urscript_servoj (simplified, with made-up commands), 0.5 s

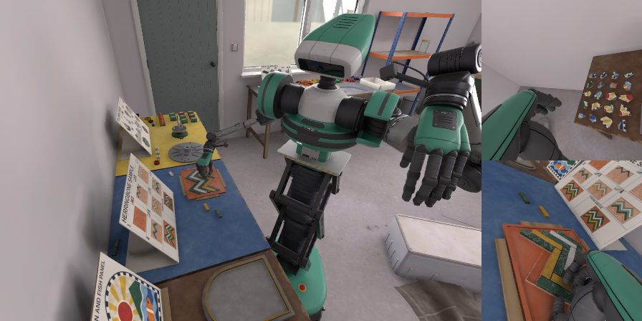R joints -48 21 45 91 97 -58 -75, 145 -505 8, 9 16 -98, 98 19 12, 11, tips 18 28 107, 18 65 108, 6 44 74, -10 39 64, -22 39 59. L joints 82 58 -33 106 66 -115 40, 445 318 564, 0 0 -100, -98 -19 0, 96, tips 15 12 123, 21 -106 124, 4 -106 125, -13 -107 122, -28 -104 102. Torso joints 383. Base. Camera 942 268 837, -69 -48 -55, -58 81 3
right: servoj([-0.8374, 0.3688, 0.7883, 1.5964, 1.6874, -1.0092, -1.3109])
right: rq_move(226)
right: set_thumb([0.018, 0.028, 0.107])
right: set_index([0.018, 0.065, 0.108])
right: set_middle([0.006, 0.044, 0.074])
right: set_ring([-0.010, 0.039, 0.064])
right: set_little([-0.022, 0.039, 0.059])
left: servoj([1.4392, 1.0047, -0.5691, 1.8513, 1.1499, -2.0101, 0.6981])
left: rq_move(0)
left: set_thumb([0.015, 0.012, 0.123])
left: set_index([0.021, -0.106, 0.124])
left: set_middle([0.004, -0.106, 0.125])
left: set_ring([-0.013, -0.107, 0.122])
left: set_little([-0.028, -0.104, 0.102])
set_torso([0.383])
set_base([0.000, 0.000, 0.0000])

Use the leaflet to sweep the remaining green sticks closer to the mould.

right: servoj([-0.9038, 0.3388, 0.8973, 1.8221, 1.6199, -1.0747, -1.1155])
right: rq_move(225)
right: set_thumb([0.018, 0.029, 0.106])
right: set_middle([0.006, 0.044, 0.073])
right: set_ring([-0.010, 0.040, 0.066])
right: set_little([-0.021, 0.040, 0.059])
left: servoj([1.4373, 1.0061, -0.5687, 1.8508, 1.1500, -2.0081, 0.6970])
